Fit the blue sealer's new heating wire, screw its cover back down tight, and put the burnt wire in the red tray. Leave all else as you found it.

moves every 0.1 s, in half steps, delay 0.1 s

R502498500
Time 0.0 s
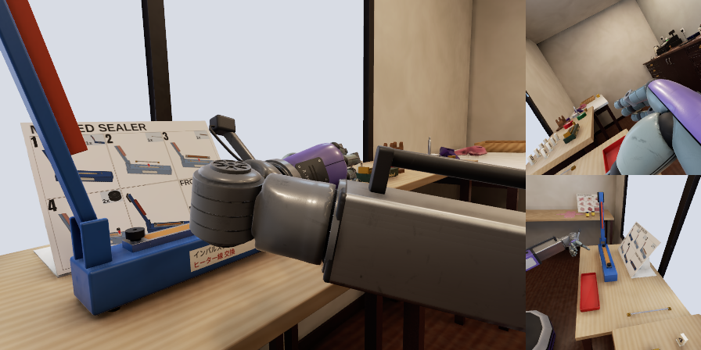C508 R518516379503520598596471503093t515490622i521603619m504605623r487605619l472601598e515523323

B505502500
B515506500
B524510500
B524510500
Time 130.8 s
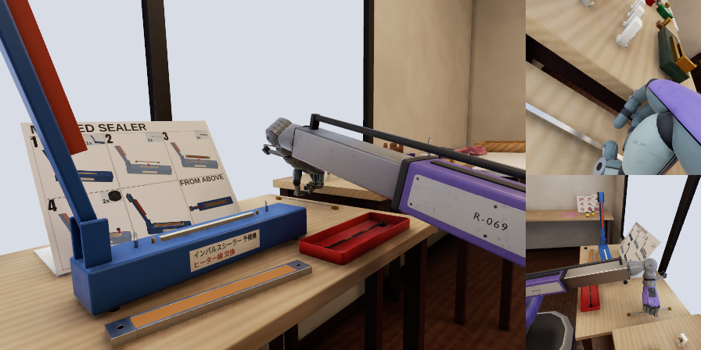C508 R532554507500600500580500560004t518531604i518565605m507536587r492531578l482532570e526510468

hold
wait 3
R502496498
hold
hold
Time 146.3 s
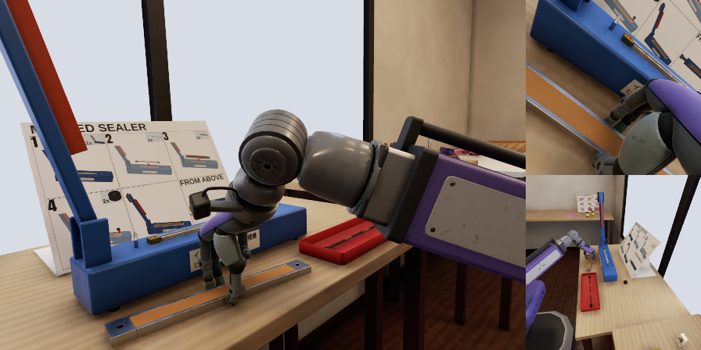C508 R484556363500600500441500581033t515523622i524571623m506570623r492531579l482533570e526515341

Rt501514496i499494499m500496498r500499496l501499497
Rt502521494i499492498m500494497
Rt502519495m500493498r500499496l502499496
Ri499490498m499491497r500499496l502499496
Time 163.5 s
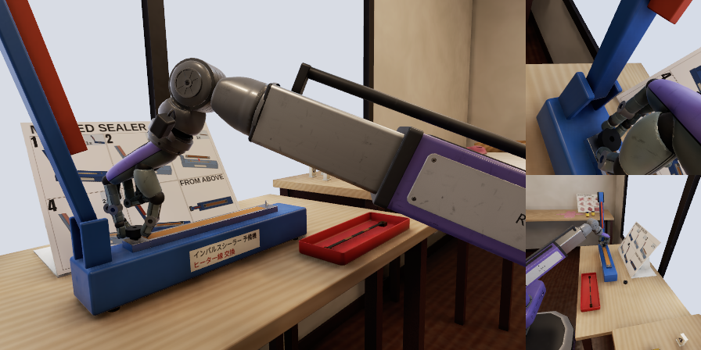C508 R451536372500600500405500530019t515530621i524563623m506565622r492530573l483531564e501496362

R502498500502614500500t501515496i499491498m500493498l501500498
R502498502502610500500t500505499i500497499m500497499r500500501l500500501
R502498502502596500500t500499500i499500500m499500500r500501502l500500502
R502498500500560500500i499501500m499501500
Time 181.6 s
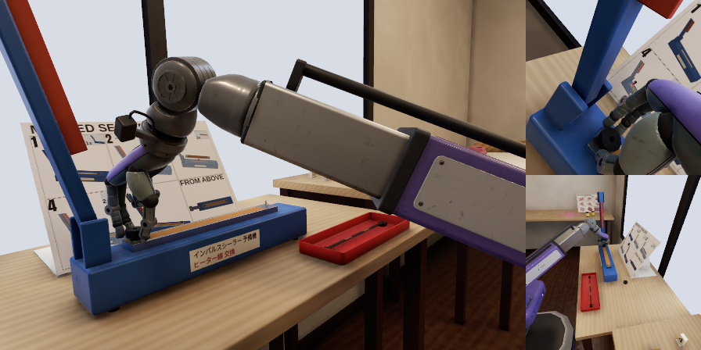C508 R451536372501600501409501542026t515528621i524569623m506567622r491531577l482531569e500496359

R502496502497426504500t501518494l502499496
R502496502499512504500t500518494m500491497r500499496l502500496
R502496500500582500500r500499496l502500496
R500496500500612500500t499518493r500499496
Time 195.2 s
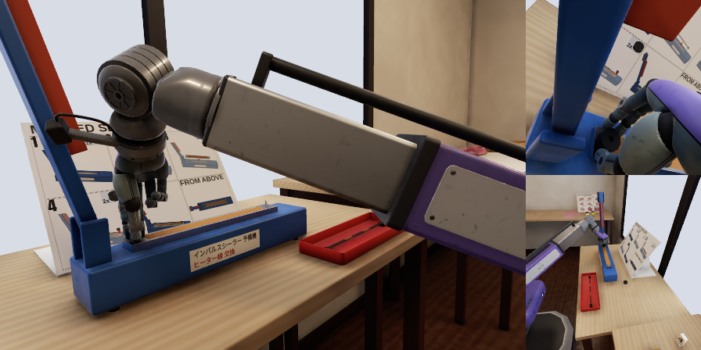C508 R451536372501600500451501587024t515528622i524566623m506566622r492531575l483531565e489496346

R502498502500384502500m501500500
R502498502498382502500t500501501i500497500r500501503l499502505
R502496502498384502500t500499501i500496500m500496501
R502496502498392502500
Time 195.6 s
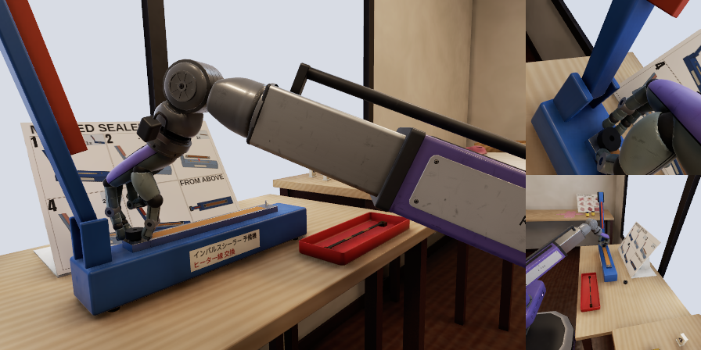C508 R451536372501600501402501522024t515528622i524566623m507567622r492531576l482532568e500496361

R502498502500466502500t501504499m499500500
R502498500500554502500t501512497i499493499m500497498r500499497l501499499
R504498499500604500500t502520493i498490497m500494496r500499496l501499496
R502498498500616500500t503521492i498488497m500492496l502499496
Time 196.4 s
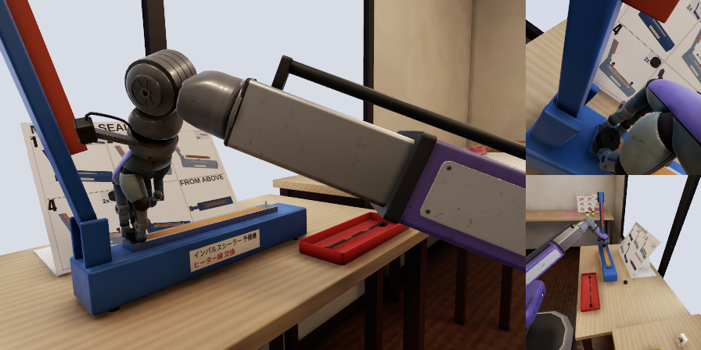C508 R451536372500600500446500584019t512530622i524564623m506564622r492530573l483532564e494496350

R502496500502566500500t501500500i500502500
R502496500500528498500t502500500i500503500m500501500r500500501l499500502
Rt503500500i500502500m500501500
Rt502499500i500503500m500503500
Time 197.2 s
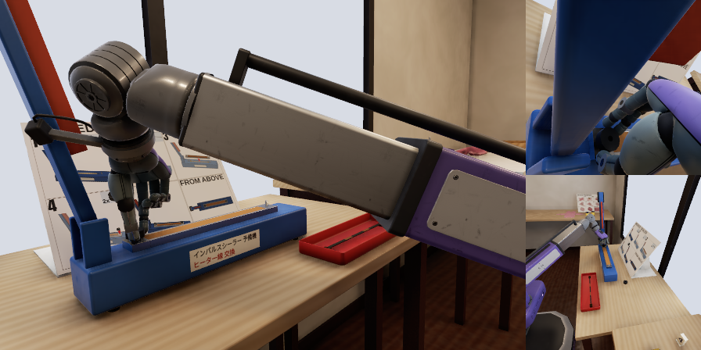C508 R451536372500600500482500598027t513527622i525569623m506568622r492531575l482531567e483495344

R502498500500428500500
R502496500500408502500
R502496500500398502500t501501500m500499500r500500501l501501501
R504496501500394502500i499499500m500500501r500500502l501501502
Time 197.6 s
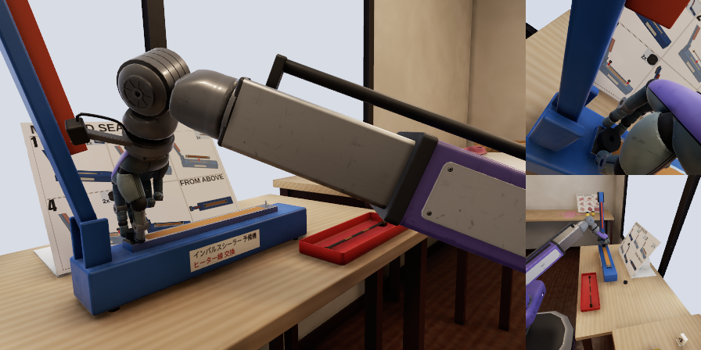C508 R450536372501600500435500576026t513527622i525569623m506567622r492531575l482531567e492496349

R502498502500394502500t502502500i499495499m500499500r499500503l500501503
R502498502498394502500t501505500m500496500
R502496502498414502500t501508498i499494499m500496499r500500499l500500501
R502496502498486502500t502516495i499492498m500493497r500499496l501499497
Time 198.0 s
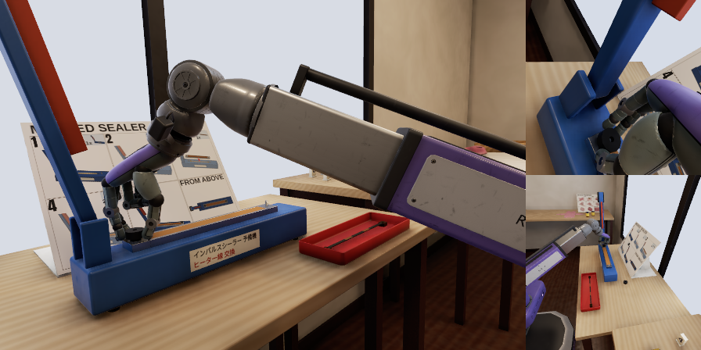C508 R451536372501600501401501512023t515528622i524566623m506565623r491531578l482532570e501496364

R502498500500560502500t502521492i498489497m500492496l502499496
R502498498500598502500t501520492r500499496
R502496500500606500500t504520493i498489498m499492497r500499496l502500496
R502496502502608500500m499490497r500499496l502500496
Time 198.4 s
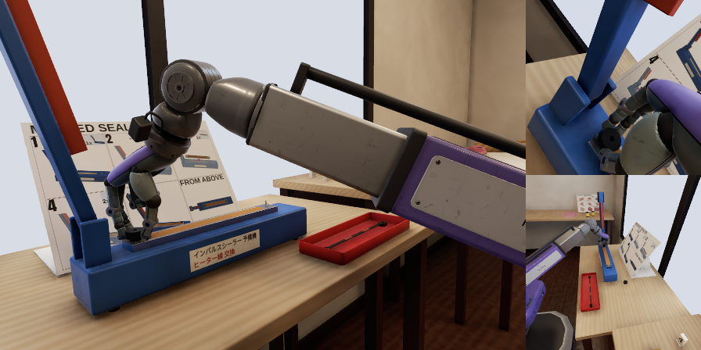C508 R451537372500600499413500549019t511531621i523564622m507565622r491530575l483531566e500496359

R502496502502608500500t506514496i499493499m499493498r500499498l501500498
R502498502502608500500t503504499i500498499m500499499r500500501l500500502
R502496500502586498500t502500500i500501500m501501500r500501502
R502496500502514498500t503499500i499502500l499500502
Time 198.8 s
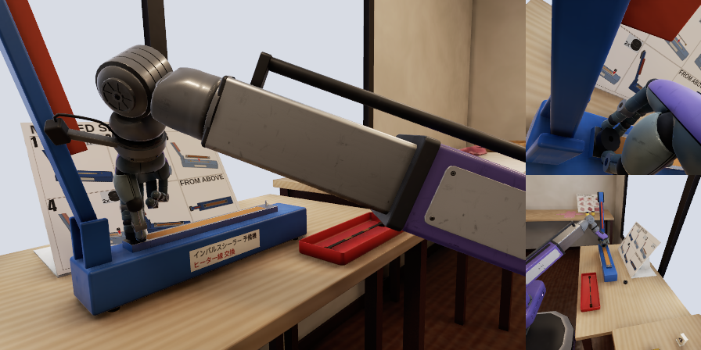C508 R451536372499600500470500595020t507530621i524564623m506565622r492529573l483531564e488496346

R502498500500440498500m500501500l500500501
R504498501498402500500t502500500i499501500m500501500l500500501
R502498500500392500500t500501499i500500499
R502498500500392502500t500502499i500499499
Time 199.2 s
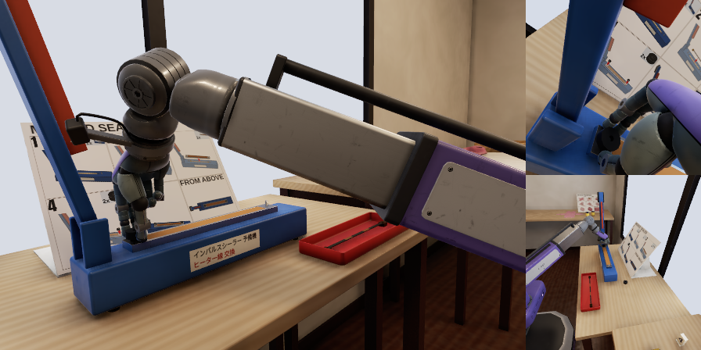C508 R451536372501600500435501576024t511528621i523566623m507567622r492530575l483531565e492496349

R502498500500394502500t504502500i500498500m500499500r500501503l499502505
R502496502498394502500t504501501i500503500m500498500
R502496502498412502500t504507499i500499500m499496499r500500501l500501503
R502496502498486502500t502515495i499495498m499493497r500499496l501500498
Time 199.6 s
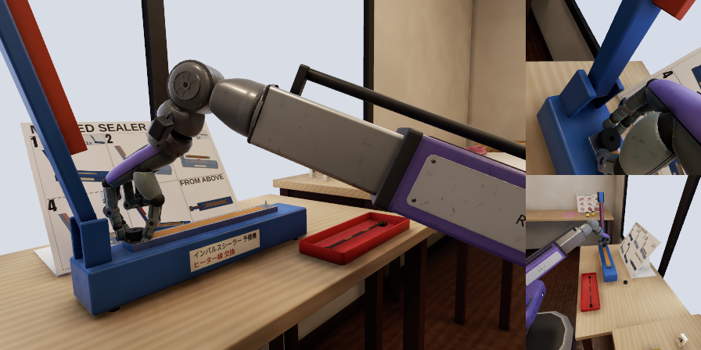C508 R451536372501600501401501512024t515528622i523567623m507566623r492531577l482532569e501496364

R500498500500560502500t502521492i499491498m499491496l502499496
R500498498500596502500m500492497r500499496
R500496500502604502500m500491497r500499496l501499496
R502496502502608500500t506519493m500489496r500499496l501499496
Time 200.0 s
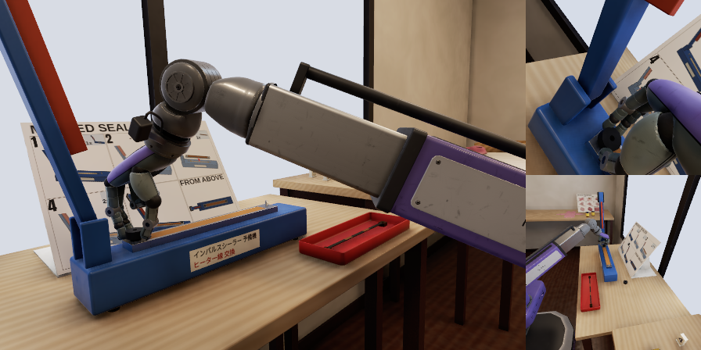C508 R451537372501600499413501549019t511531621i524564622m506566622r492530574l483531565e500496360

R502496502502606500500t509518494i498494499m499489496r500499496
R500496500502600500500t511518494i498492499m499491497r500499496l501500496
R498496498502586500500i498492498m499493497r500499496
R498496498500550500500t515517494m500495498r500499496l501500497
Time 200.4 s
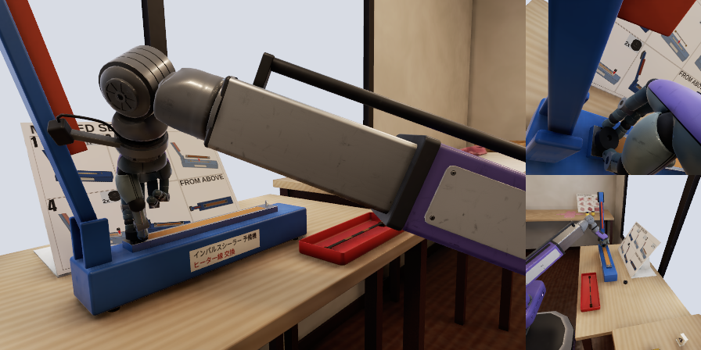C508 R451536373500600500468500595015t507533620i524565623m506561621r492529569l483530561e489496346

Rt516517494i498491498r500499496l500500498
hold
Rt518517493i499491497r500500497l500501499
R502498500500500500500
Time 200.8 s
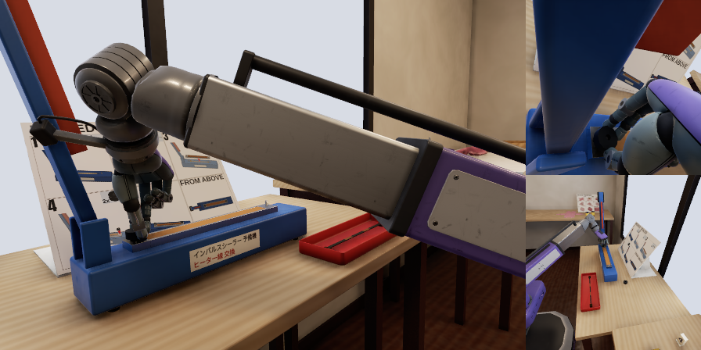C508 R452536372500600500482500598014t507534620i523565623m506561621r492528566l483530558e484496344

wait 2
Rt516515494i498489498m500499500r500501498
Rt513512495i498491498r500501499
Rt505505499i499497499r500500499
Rt500500499i500500499m500500499r500499501
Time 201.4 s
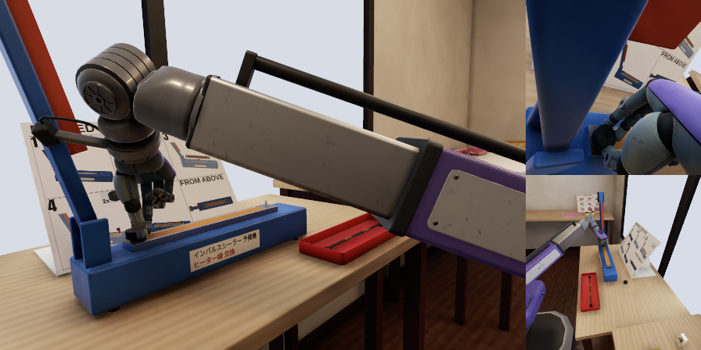C508 R452537373500600501482499598013t509535620i523565622m506560620r492529564l483531557e484496344

R496498499t500499500i500501500m500501500
Ri500501500
Rt503499500i500501500m500502500
Rt503498500i500503500m500503500
Rt504498500m500504500
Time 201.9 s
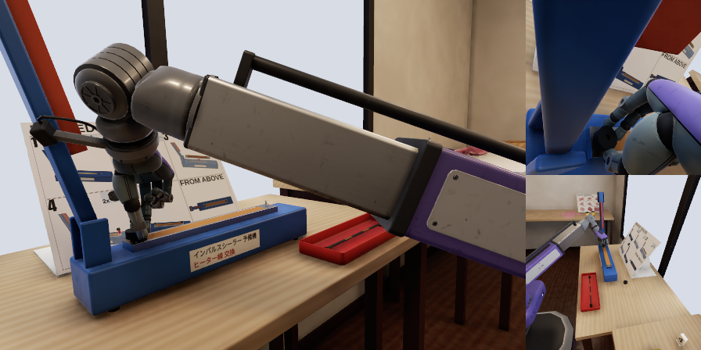C508 R452536373500600501483499598017t506532620i523567622m506561620r493528566l483531557e484496344

R500498500498494500500t504498500i500501500
R498498500498458500500i500499500m500501500
R494498497498416498500t503500500i500498500m500499500
R498498500500392500500i500497500
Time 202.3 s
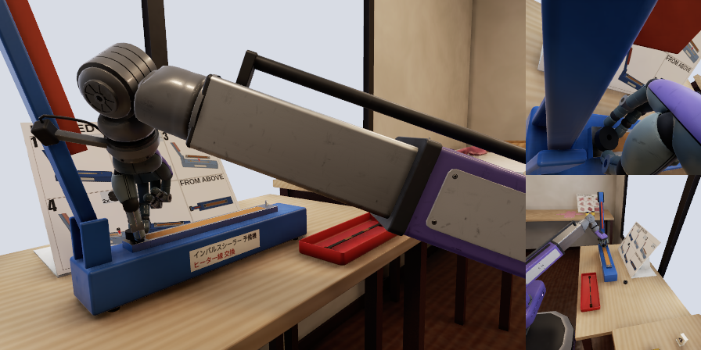C508 R451536372500600500472500596023t509529620i523569622m506565620r493528566l483531557e486496345

R500498500500386502500t501502500i500497500
R502498500500386502500i500497500
R502496500500392502500
R502496500497428504500t499503499m500498499
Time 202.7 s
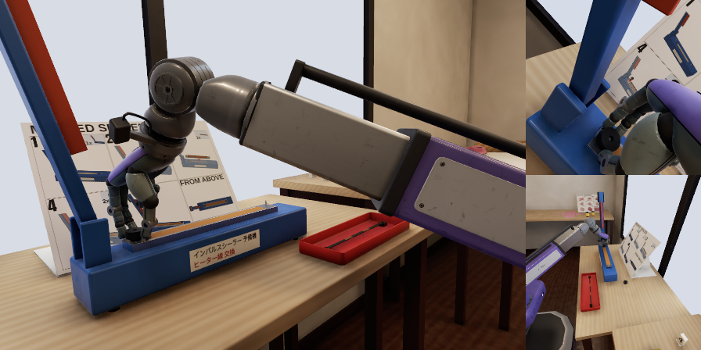C508 R451537372501600501412501547022t511528621i524566622m506564621r493528566l483531557e499496358

R502496500497470504500t498504499i500498500
hold
R502498500500500500500t504500501i500502501m501504502r499504512l499501514
Rt505503500i500501500m500503501
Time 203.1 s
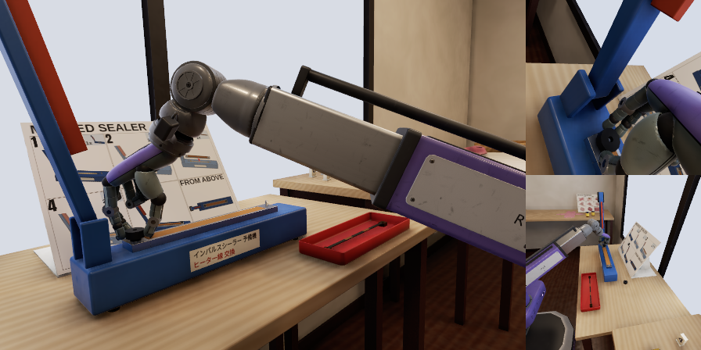C508 R450536372500600500401499516022t510528621i524565622m506564621r493528566l483531557e501496365

Rt506514496i499495498m500497499r499503507l500501509
Rt506526490i498488496m499489496r500500497l501500498
Rt506529487i498486496m499487495r500499496l502499496
Rt506528488m500489496r500499496l502499496
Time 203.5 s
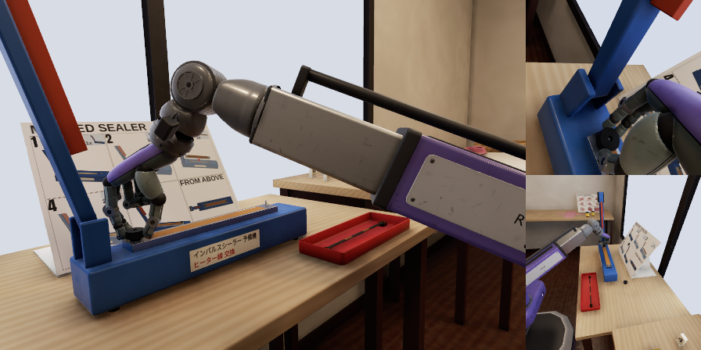C508 R451536372500600500401500516020t512530621i523565622m506564621r492531576l482532568e501496365

R500498498500504500500r500499496l501500496
R500498498500532500500r500499496l501499496
R500498498500562500500i498487496r500499496l501499496
R500498500500580500500t508528488r500499496l501500496
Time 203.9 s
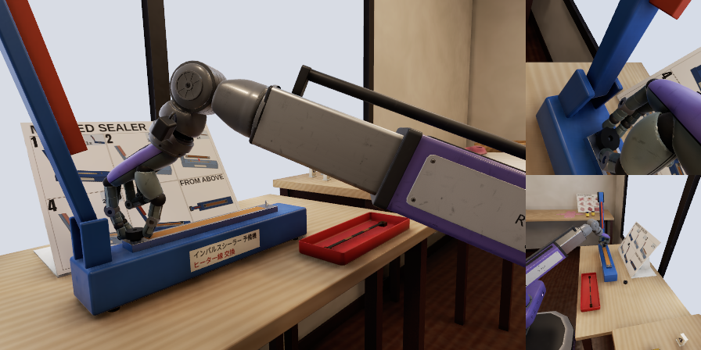C508 R451536372500600500403500525019t511530621i524564622m506564621r492530571l483531562e501496363

R502498500500586500500
R502498502500588500500t513528488i498489497m499486495r500499496
R502498502502586500500t515527488m499485494r500500496l500501499
R504498503502586498500
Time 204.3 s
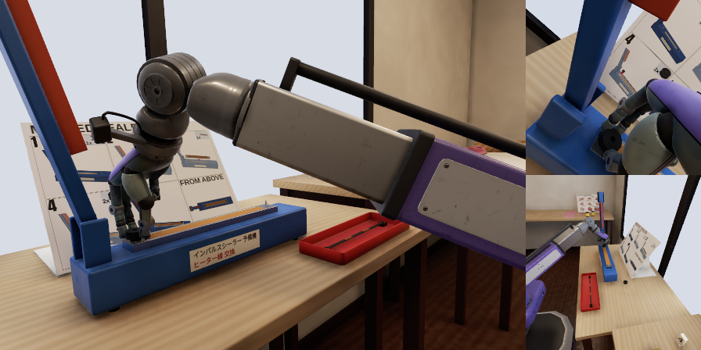C508 R450536372500600499433500574017t506533620i524562622m507566622r492529567l484531558e495496351

R504498503500584498500
R504498503500556500500t517526488i496489496m498484493r500500497
R502498500500524500500
Rt519526488i497488496m498486494
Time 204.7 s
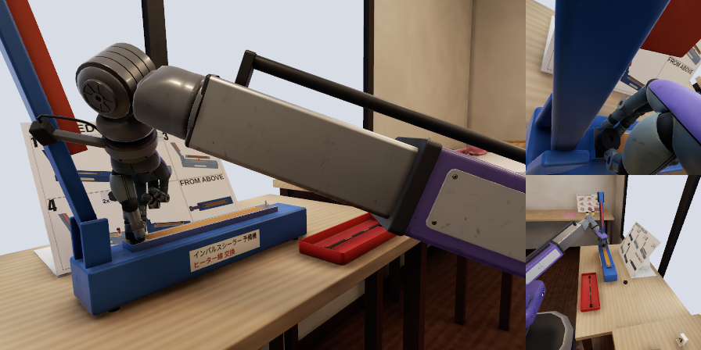C508 R451536372499600500480500598016t506533620i524562622m507564622r492529565l483531557e484496344

hold
Rt516521491i498490497m500490495
Rt506508498i499496499m501497499r500500499l500499500
Rt499500500i499500500m501501500r500500501l500500501
Rt500499500i499500500m500501500r500500501l500501500
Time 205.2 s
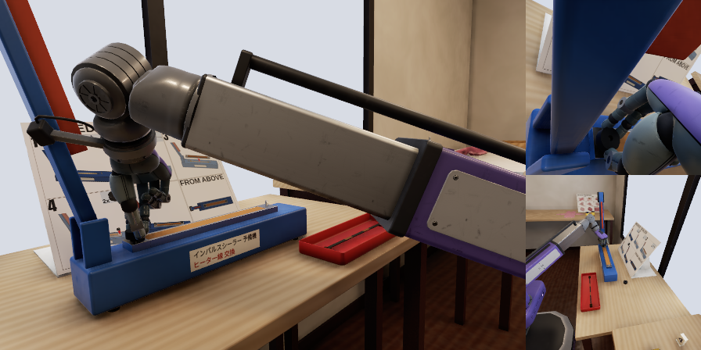C508 R451536372500600500481500598016t506533620i525563622m505564621r492529564l483531557e483496344

Ri500501500m500501500r499500500l500501500
Rt502499500i500501500m500501500r500500499
Rt501497500i500502500m500503500
Rt501497500i500503500
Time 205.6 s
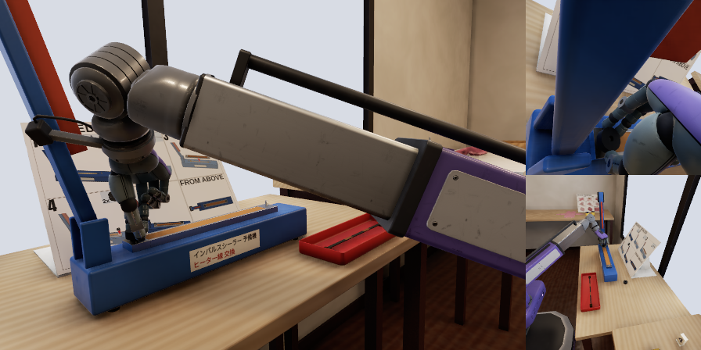C508 R451536372500600500482500598020t505531620i524565622m505567622r492529565l483532556e483495344

R502498500500496500500t501497500
R502498502500470500500t503498500i500502500r500500503l500499503
R502498502500436500500t506497501i500502500r500499505l500500505
R504498501500418500500t507497502m501500501r499502509l500500507
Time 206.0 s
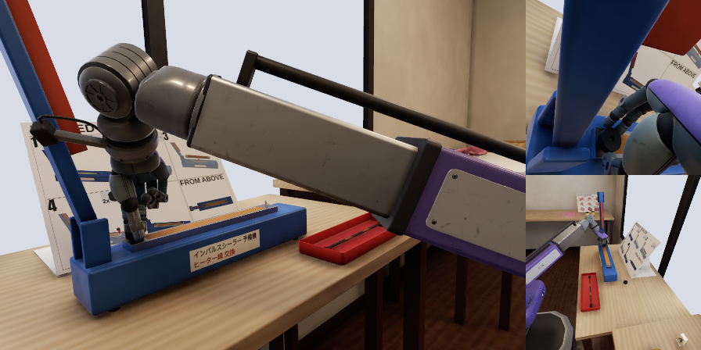C508 R450537372500600500468500595026t507528620i524568622m505569622r493528566l483531558e485496344

R504496501500412502500t506498502i499501501r499502507l500501509
R502496500500412502500r499502507l499501507
R502496502500416502500t502500500m500501500r499502504
R502496502500446502500r500501503
